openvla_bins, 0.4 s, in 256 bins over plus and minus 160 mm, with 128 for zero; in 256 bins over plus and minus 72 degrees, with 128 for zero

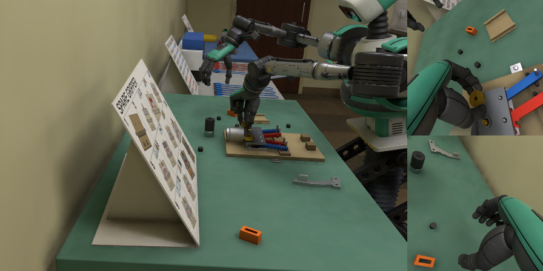R 50 -196 1461, -5 93 36, -86 14 -48, 67, tips 15 6 125, 21 88 126, 4 88 126, -12 88 122, -28 90 109. L 134 -39 1264, -6 94 34, 27 34 -90, 22, tips 16 -29 124, 24 -66 125, 6 -67 125, -10 -42 57, -22 -42 51. Base. Camera 446, 5 -94 -35

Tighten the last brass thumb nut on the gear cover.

128 128 128 128 128 128 176 128 128 128 128 128 128 128 128 128 128 128 128 128 128 128 127 129 127 123 203 155 20 128 128 128 128 128 128 128 128 128 128 128 128 128 128 128 128 128 128
